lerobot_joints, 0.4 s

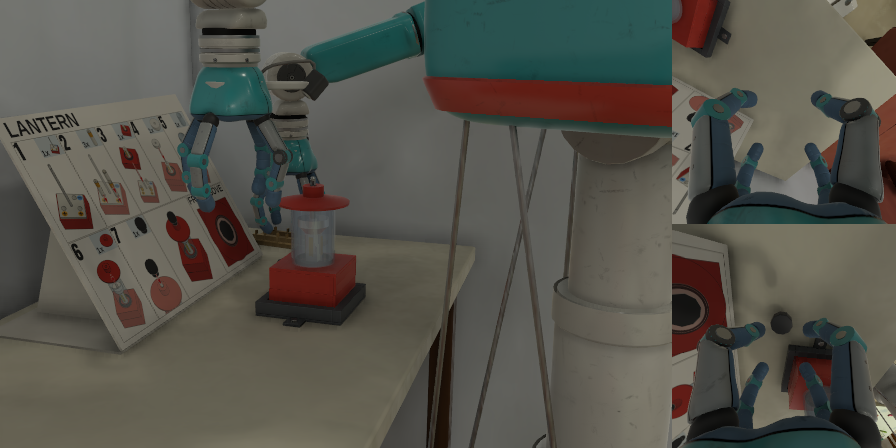R joints 67 16 -78 54 75 -72 -111, 516 -78 89, 0 0 -100, -96 28 0, 56, tips 0 -35 123, 35 0 123, 0 35 123, -35 0 123. L joints 78 59 -94 128 -104 69 -81, 330 208 203, 0 0 -100, -98 -20 0, 76, tips 0 45 123, 45 0 123, 0 -45 123, -45 0 123. Torso joints 591. Base. Camera -231 739 357, 61 -76 -24, -78 -63 0
{"right_j1.pos": 67.1, "right_j2.pos": 15.5, "right_j3.pos": -78.5, "right_j4.pos": 54.4, "right_j5.pos": 74.7, "right_j6.pos": -72.1, "right_j7.pos": -111.0, "right_grip.pos": 45, "right_thumb_x.pos": 0.0, "right_thumb_y.pos": -34.9, "right_thumb_z.pos": 122.9, "right_index_x.pos": 35.1, "right_index_y.pos": 0.0, "right_index_z.pos": 123.4, "right_middle_x.pos": 0.0, "right_middle_y.pos": 34.8, "right_middle_z.pos": 122.9, "right_ring_x.pos": -35.1, "right_ring_y.pos": 0.0, "right_ring_z.pos": 123.5, "left_j1.pos": 78.2, "left_j2.pos": 59.1, "left_j3.pos": -94.3, "left_j4.pos": 128.2, "left_j5.pos": -103.8, "left_j6.pos": 68.7, "left_j7.pos": -81.4, "left_grip.pos": 61, "left_thumb_x.pos": 0.0, "left_thumb_y.pos": 45.2, "left_thumb_z.pos": 123.3, "left_index_x.pos": 44.7, "left_index_y.pos": 0.0, "left_index_z.pos": 123.3, "left_middle_x.pos": 0.0, "left_middle_y.pos": -44.6, "left_middle_z.pos": 122.9, "left_ring_x.pos": -44.8, "left_ring_y.pos": 0.0, "left_ring_z.pos": 123.0, "t1.pos": 590.9, "forward.pos": 0.0, "left.pos": 0.0, "turn_left.pos": 0.0}

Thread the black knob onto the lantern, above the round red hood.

{"right_j1.pos": 65.3, "right_j2.pos": 12.4, "right_j3.pos": -79.4, "right_j4.pos": 48.3, "right_j5.pos": 73.8, "right_j6.pos": -69.3, "right_j7.pos": -118.4, "right_grip.pos": 45, "right_thumb_x.pos": 0.0, "right_thumb_y.pos": -35.0, "right_thumb_z.pos": 122.9, "right_index_x.pos": 35.2, "right_index_y.pos": 0.0, "right_index_z.pos": 123.4, "right_middle_x.pos": 0.0, "right_middle_y.pos": 34.9, "right_middle_z.pos": 122.8, "right_ring_x.pos": -35.2, "right_ring_y.pos": 0.0, "right_ring_z.pos": 123.4, "left_j1.pos": 78.2, "left_j2.pos": 59.1, "left_j3.pos": -94.3, "left_j4.pos": 128.2, "left_j5.pos": -103.8, "left_j6.pos": 68.7, "left_j7.pos": -81.4, "left_grip.pos": 61, "left_thumb_x.pos": 0.0, "left_thumb_y.pos": 45.4, "left_thumb_z.pos": 123.3, "left_index_x.pos": 45.0, "left_index_y.pos": 0.0, "left_index_z.pos": 123.3, "left_middle_x.pos": 0.0, "left_middle_y.pos": -44.7, "left_middle_z.pos": 122.9, "left_ring_x.pos": -45.2, "left_ring_y.pos": 0.0, "left_ring_z.pos": 123.0, "t1.pos": 590.9, "forward.pos": 0.0, "left.pos": 0.0, "turn_left.pos": 0.0}
